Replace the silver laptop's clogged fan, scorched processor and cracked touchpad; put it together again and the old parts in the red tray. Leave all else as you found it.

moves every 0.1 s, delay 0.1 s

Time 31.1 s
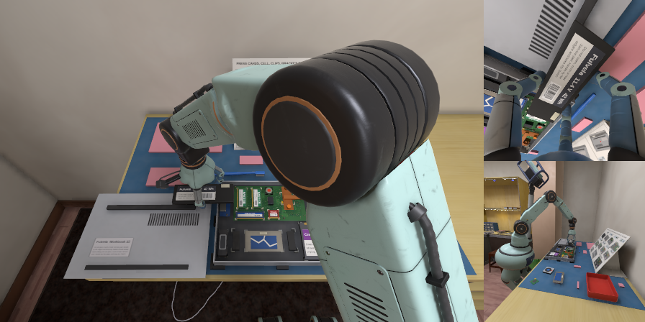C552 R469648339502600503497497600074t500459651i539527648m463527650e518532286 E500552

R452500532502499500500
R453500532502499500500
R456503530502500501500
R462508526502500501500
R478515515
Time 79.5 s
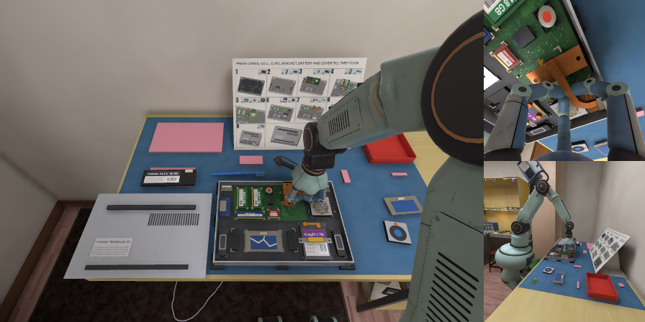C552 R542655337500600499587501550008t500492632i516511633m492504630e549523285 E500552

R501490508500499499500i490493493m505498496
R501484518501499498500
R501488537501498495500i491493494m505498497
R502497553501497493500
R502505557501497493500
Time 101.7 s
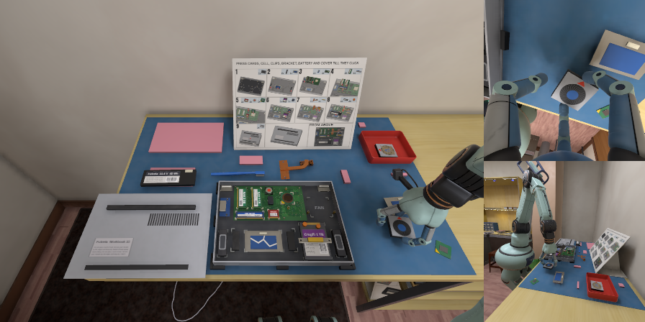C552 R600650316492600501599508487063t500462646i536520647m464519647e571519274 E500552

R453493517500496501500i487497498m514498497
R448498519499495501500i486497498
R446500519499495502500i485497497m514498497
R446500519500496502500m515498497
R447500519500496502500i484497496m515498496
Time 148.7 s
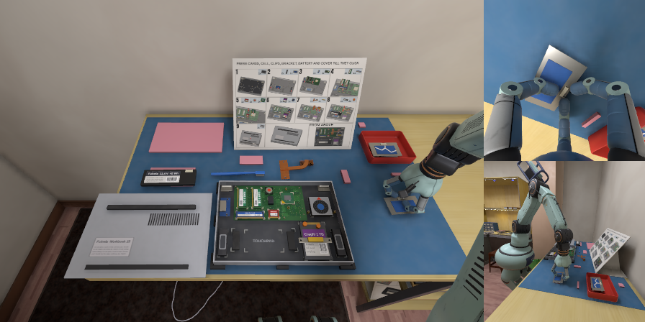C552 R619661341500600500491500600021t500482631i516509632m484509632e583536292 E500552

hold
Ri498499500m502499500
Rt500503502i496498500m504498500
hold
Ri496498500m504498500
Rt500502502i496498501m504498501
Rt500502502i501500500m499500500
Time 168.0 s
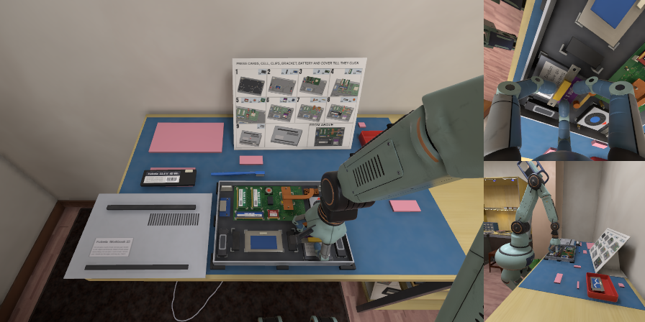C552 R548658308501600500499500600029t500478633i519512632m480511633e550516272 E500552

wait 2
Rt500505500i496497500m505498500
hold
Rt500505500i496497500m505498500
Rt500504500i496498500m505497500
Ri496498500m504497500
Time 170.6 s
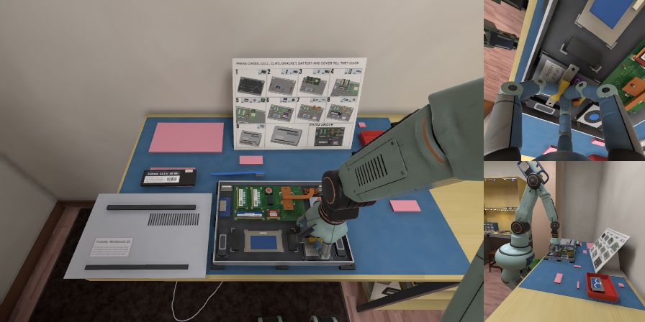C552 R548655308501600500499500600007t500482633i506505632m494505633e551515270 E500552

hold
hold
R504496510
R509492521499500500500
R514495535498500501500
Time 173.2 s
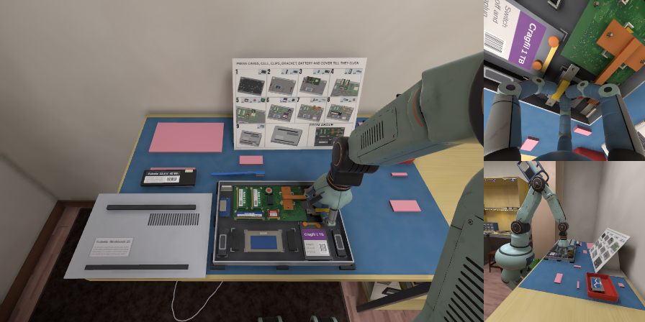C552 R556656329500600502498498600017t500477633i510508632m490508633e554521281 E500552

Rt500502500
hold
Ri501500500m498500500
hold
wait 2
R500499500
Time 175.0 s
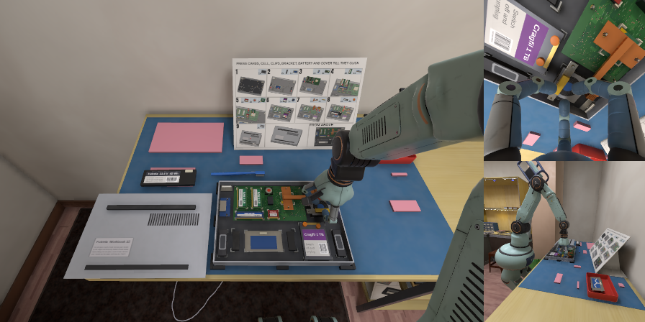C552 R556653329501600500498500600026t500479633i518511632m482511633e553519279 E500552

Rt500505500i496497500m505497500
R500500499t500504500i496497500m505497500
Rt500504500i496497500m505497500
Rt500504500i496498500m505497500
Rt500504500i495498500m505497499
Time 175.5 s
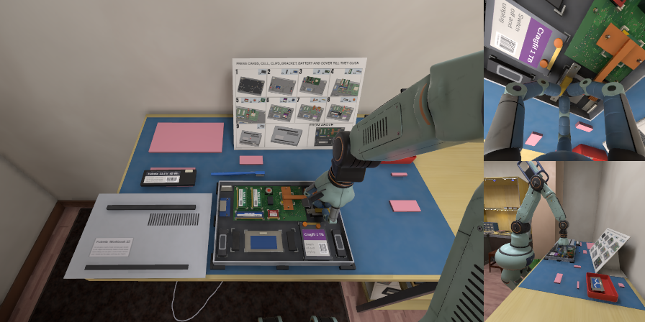C552 R556653328501600499498501600009t500487633i511506633m490506633e553519278 E500552

Rt500505500i495498500m505497499
Rt500505500i496497500m505497500
Rt500505500i496497500
Rt500502499i497498498m502498498
Rt500504497i495497496m505497496
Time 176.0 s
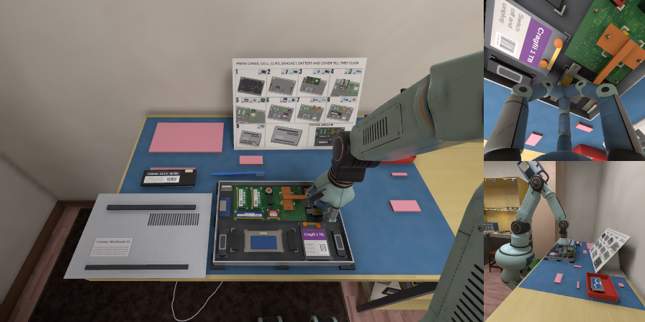C552 R556653328501600499499501600000t500492634i507504634m494504634e553519278 E500552

Rt500504497i495497496
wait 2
R500503500
R500507500
R500509500
R500508500
R500507500
R500509500t500510493i487493490m513493490
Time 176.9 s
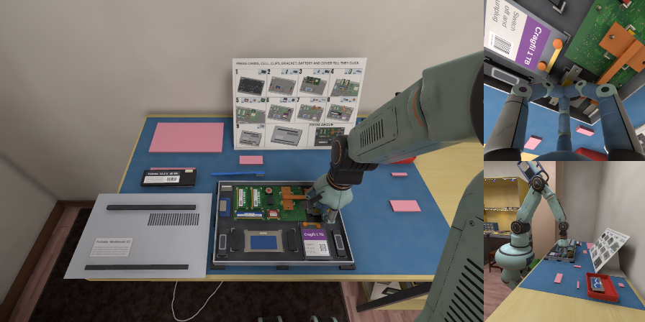C552 R556655328501600499499501600000t500492633i507504633m494504633e554520281 E500552

R500509500t500517487i479488480m522488480
Rt500522481i473485470m527484470
R500507499t500520483i474486473m526485472
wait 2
R500503499t500515487i479489479m521488479
R500498499t500502495i493497492m506496492
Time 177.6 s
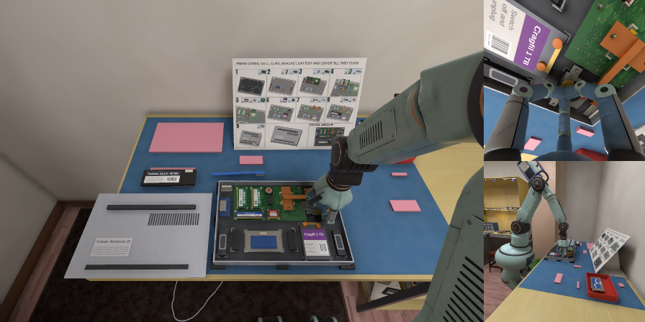C552 R556656328501600499499501600000t500494632i506503631m495503632e554521281 E500552

R500493499t500490501i507505500m492504500
R500489500t500488501i510507501m490506501
R500492500t500491502i509506503m491506502
R500497500
hold
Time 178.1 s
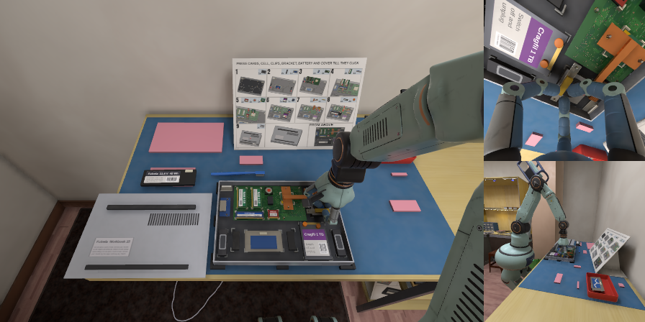C552 R556653328501600499499501600016t500483632i514508632m487508632e554519278 E500552

hold
R495500489
R490500478
R488500473
R489500475
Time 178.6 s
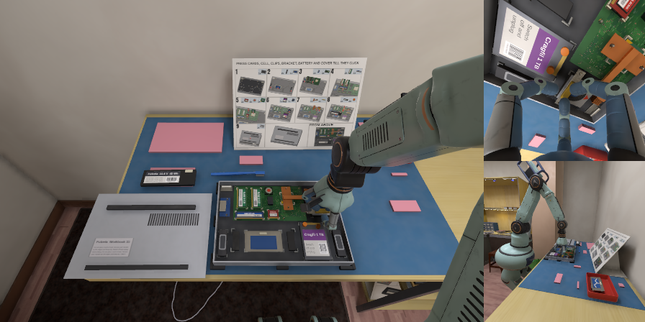C552 R553653322501600499499501600020t500482633i515509633m485509632e552517274 E500552

R494500485
R498500495
hold
hold
R500507501
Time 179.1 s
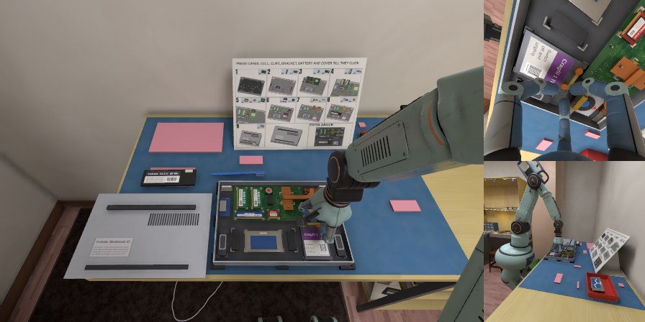C552 R551653316501600499499501600020t500482633i515509633m485509632e552515271 E500552

R501514501
R501513501
R500510500
R500505499
hold
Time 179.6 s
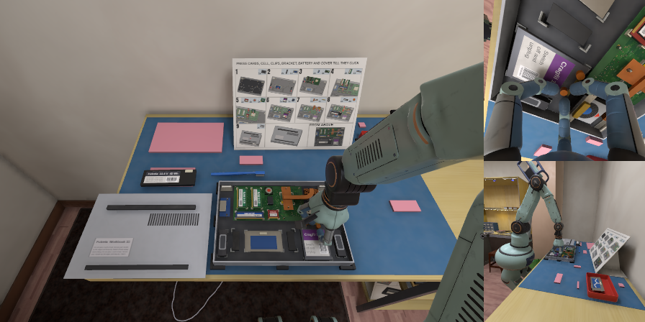C552 R551658316501600499499501600020t500482633i515509633m485509632e552518276 E500552

hold
hold
Rt500505500i496497500m504497500
hold
Rt500505500i496497500m504498500
Rt500504500i496498500m504498500
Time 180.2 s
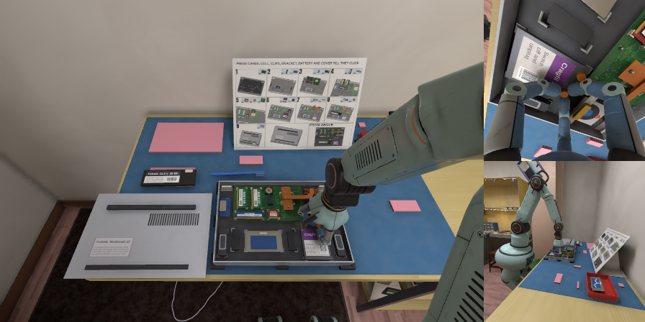C552 R551658316501600499499501600012t500486633i512507633m488507632e552518277 E500552

Rt500504500i496498500m504498500
Rt500501499i498499498m502499498
Rt500503497i494497495m506496495
Rt500506494i490494491m510494491
Rt500507495
Ri491495494m509495494
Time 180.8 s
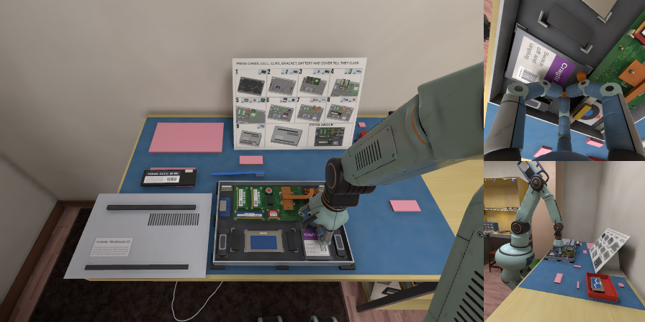C552 R551658316501600499499501600007t500489632i510505631m490506631e552518277 E500552

hold
hold
R500497500
R500495500
R500493500
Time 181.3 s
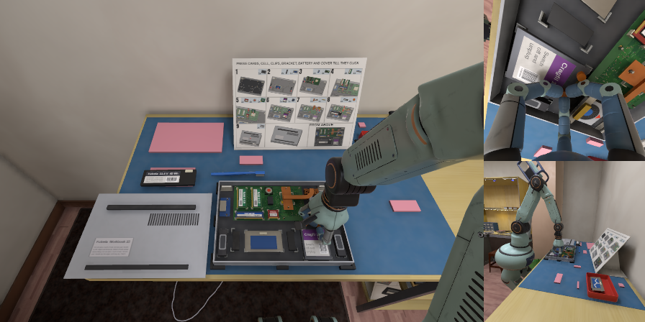C552 R551657316501600499499501600007t500489632i510505632m490506632e552518276 E500552

R500492501
hold
R500499500
hold
hold
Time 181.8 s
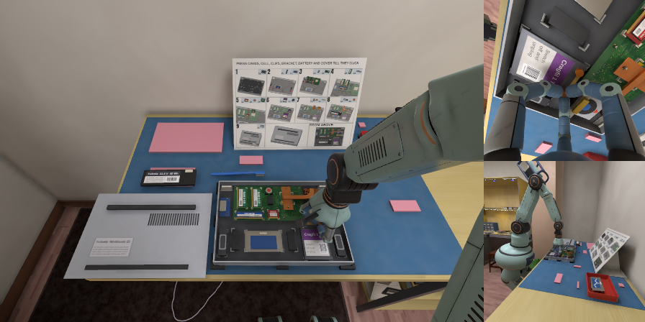C552 R551655316501600499499501600007t500489632i510505632m490506632e552517274 E500552

R492497506
R482494514
R470496523
R463499528
R466500526
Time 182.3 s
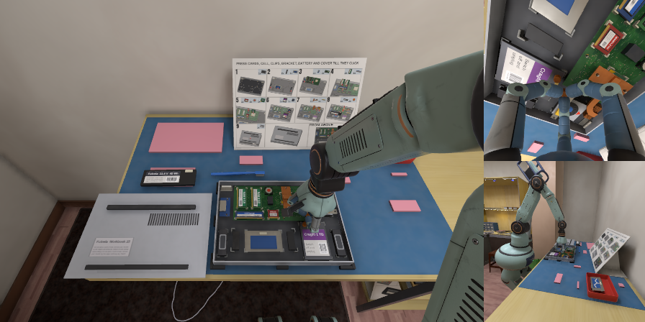C552 R539654325501600499499501600007t500489632i510505632m490506632e548519278 E500552

R474500519501500501500
R486500510
R496500503
hold
hold
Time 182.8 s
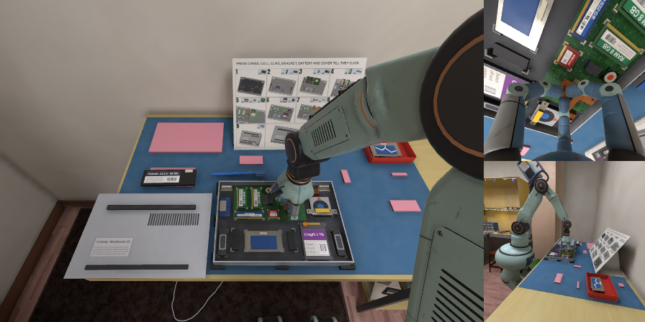C552 R532654330501600500499500600007t500489632i510505632m490506632e545521280 E500552

R500505500
R500509500
R501509500
R501506500
R500503500
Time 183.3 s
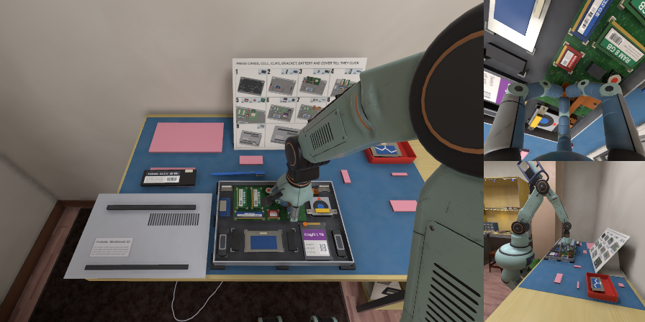C552 R532657330500600500499500600007t500489632i510505632m490506632e545522283 E500552

hold
hold
Rt500504497i493496495m507496495
Rt500501499i498498498m503499498
Rt500499500i501500500m499500500
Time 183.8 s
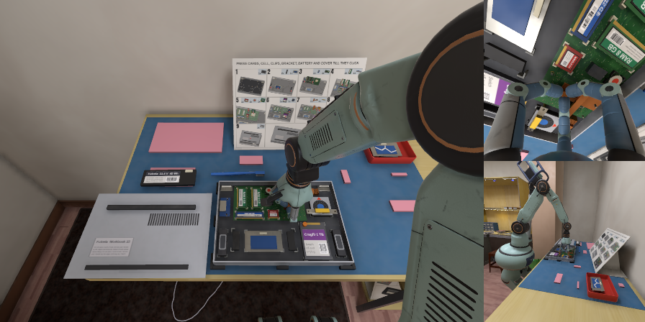C552 R532657330500600500499500600007t500488632i510505632m490506632e544522283 E500552

R500500500t500497500i503502500m497502500
Rt500496500i504503500m496502500
Ri503502500
Rt500498500
Rt500498500i501501500m498501500
hold
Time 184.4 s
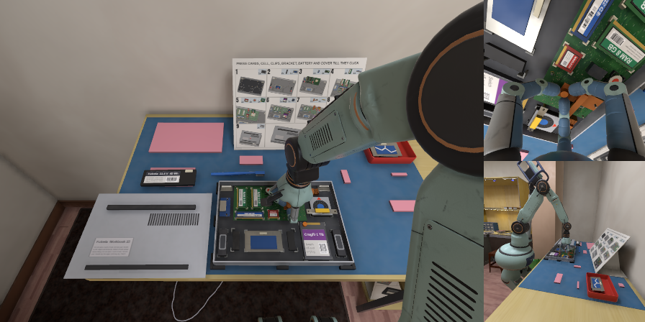C552 R532657330500600500499500600019t500483632i515508632m485509632e544522283 E500552

Rt500499501i501501501m499501501
R500499500
hold
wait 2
R500494500
R500489500
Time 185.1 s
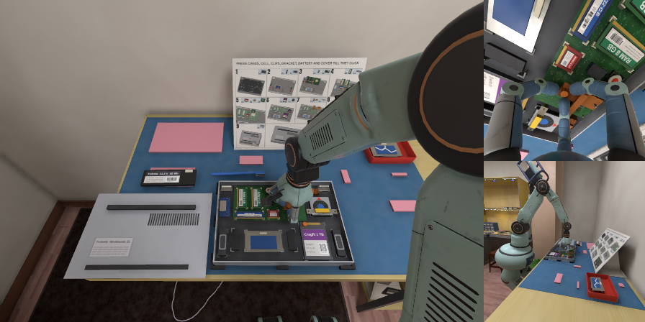C552 R532657330500600500499500600020t500482633i515509633m484509633e545522282 E500552

R500491500
hold
hold
hold
Rt500505500i495497500m505497500
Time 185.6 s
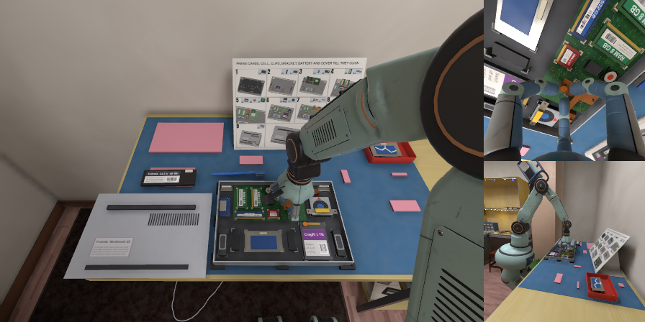C552 R532654330500600500498500600020t500482633i515509633m484509633e545521280 E500552

hold
Rt500505500i495497500m505497500
Rt500505500i495497500m505497500
Rt500505500i495497500m505497500
Rt500505500i495497500m505497500
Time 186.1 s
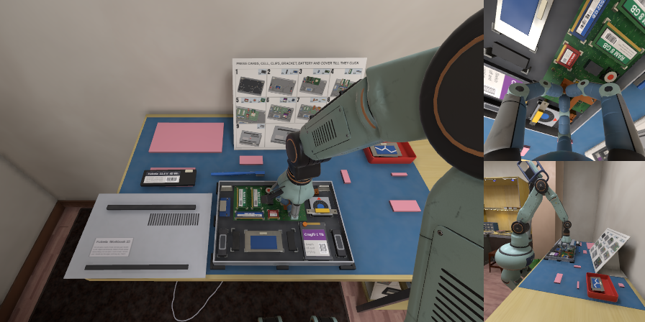C552 R532654331500600500499500600003t500490633i508505633m492505633e545521281 E500552

Rt500505500i495497500m505497500
Rt500503498i496498497m504498497
R500502500499501500500t500503497i495497496m505497496
R500506500t500504497i495497496m505497496
R500509500t500504498
R500509500
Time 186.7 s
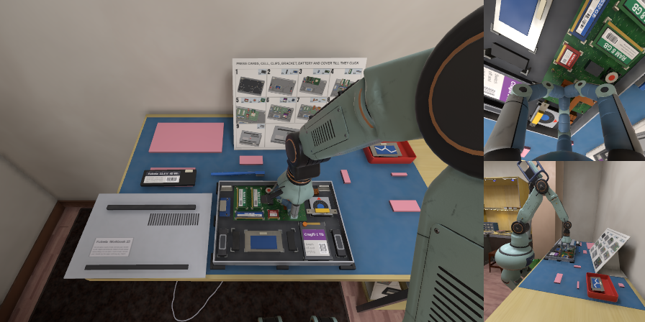C552 R532655331500600499499501600000t500493633i507503633m493503633e545522282 E500552

R500510499
Rt500510493i485492489m515492489
Rt500517487i477487479m523487479
Rt500520483i473485471m527485471
Ri474485472m526485472
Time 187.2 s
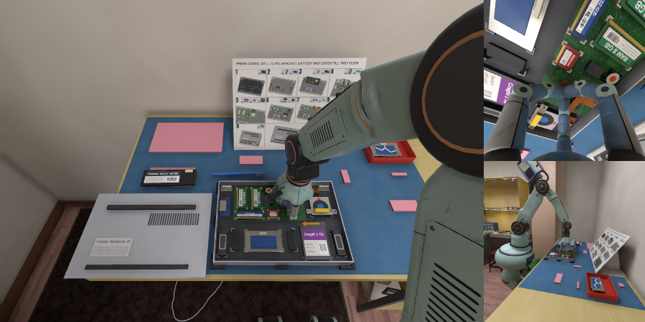C552 R532656331500600499499501600000t500494631i506503631m495503631e545522283 E500552

R500505499t500517486i476487476m523487476
R500500499t500506494i488493489m511493489
R500496499t500493500i504502499m496502499
R500491499t500488502i510506501m490506501
R500491500
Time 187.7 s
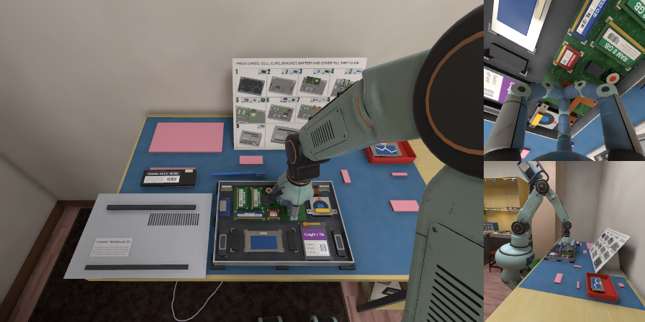C552 R532654330500600499499501600005t500488631i509505631m491505631e545521281 E500552

R500495500
Rt500498500
hold
hold
R509500487
R518499474
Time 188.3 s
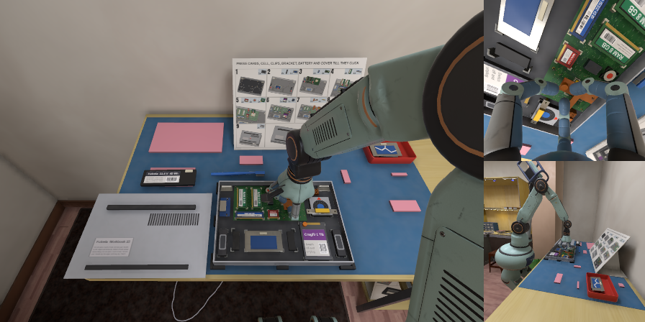C552 R533653330500600499499501600020t500482632i516509633m485509632e546520279 E500552

R522498469
R520498472
R512499483
hold
hold
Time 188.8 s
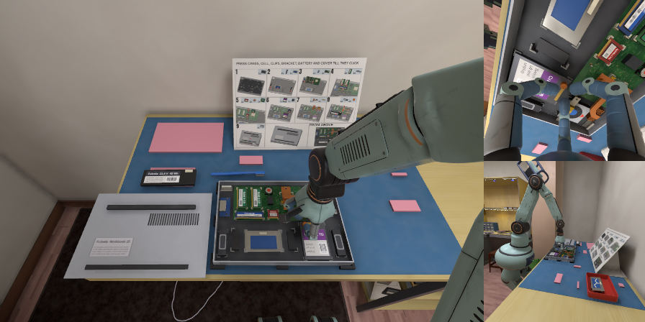C552 R542652317500600499499501600020t500482632i516509633m485509633e549516272 E500552

hold
R501507501500499500500
R501514501
R501514501
R501510501
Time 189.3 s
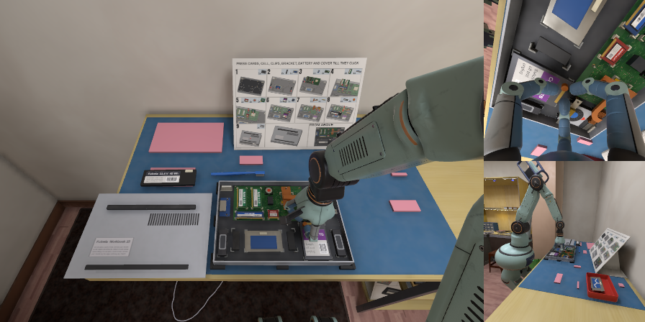C552 R542655318500600499498501600020t500482632i516509633m485509633e549517275 E500552

R500505500
hold
hold
hold
Rt500505500i496498500m504497500
hold
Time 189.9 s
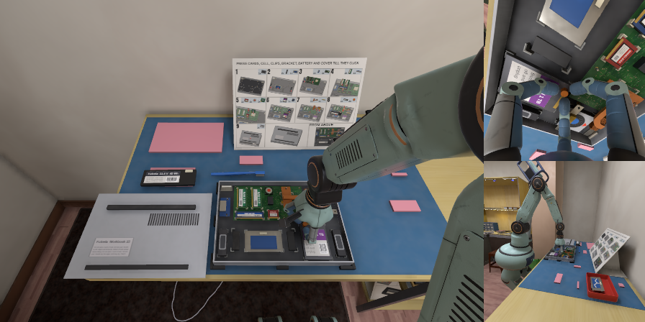C552 R542658318500600499499501600018t500483633i515508633m485509633e549518277 E500552

Rt500505500i496498500m504497500
Rt500504500i496497500m504498500
Rt500504500i496497500m504498500
Rt500500499i498499498m502499498
Rt500503497i494497495m506497495
Rt500506495i491495492m509495492
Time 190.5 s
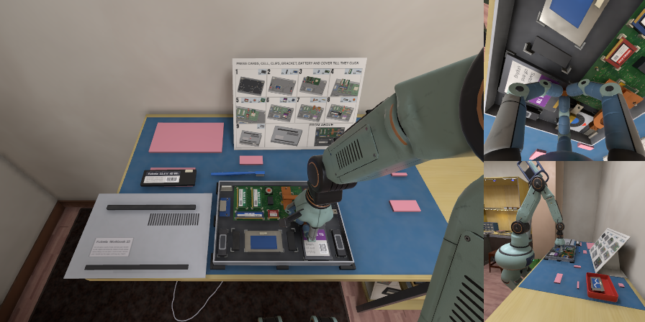C552 R542658318500600499499501600007t500488632i510506632m490506632e549518277 E500552

Rt500507495i490495493m509495493
Rt500504497i493497496m506496496
Rt500505497i493496495m507496495
Ri492496495
Rm508495495
R500499500
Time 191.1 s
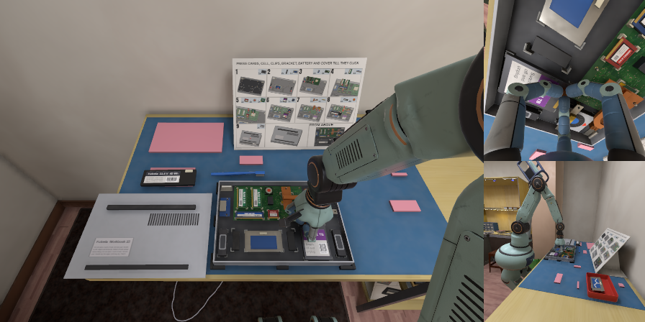C552 R542658318500600499499501600007t500489632i510506632m490505632e549518277 E500552

R500496500
R500493500
R500492500t500506495i491495493m509495493
R500494500
hold
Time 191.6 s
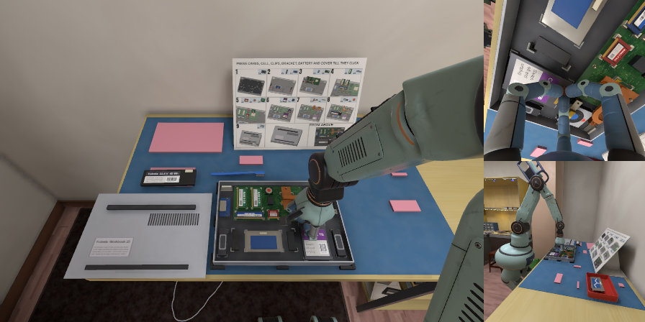C552 R542655318500600499499501600006t500489632i510505632m490505632e549517274 E500552

hold
hold
R498497508
R494494517
R490495530
R487498540
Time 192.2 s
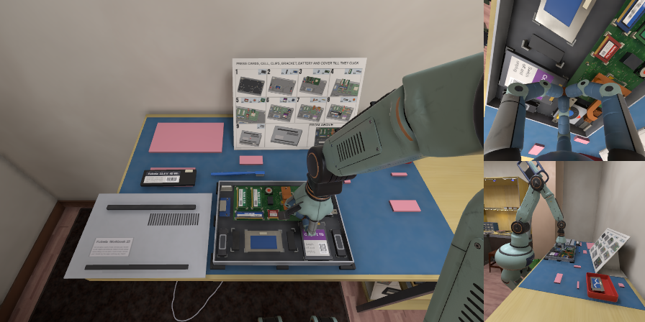C552 R540653323500600499499501600006t500489632i510505632m490505632e548518277 E500552

R485501545
R485501544501501500500
R488500536
R492500525
R496500513
